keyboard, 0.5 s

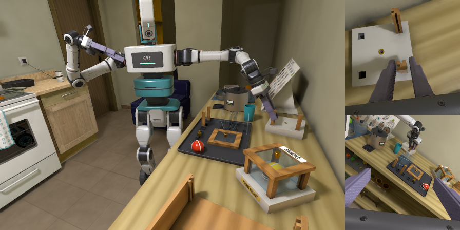R -290 74 992, 91 39 -15, -2 -33 -95, 128. L 462 368 788, 42 85 -31, -59 0 -81, 27. Base. Camera 446, -2 39 92, 100 6 0

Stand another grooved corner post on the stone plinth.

L> a6 r54 w1 e2 z7
